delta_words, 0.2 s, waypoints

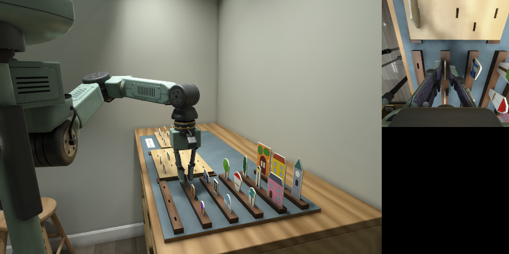R -19 311 678, 0 100 0, 96 0 27, 16. Base. Camera 369, 0 23 97, 100 1 0

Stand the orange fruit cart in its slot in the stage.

R right 0 close 16 B500500500
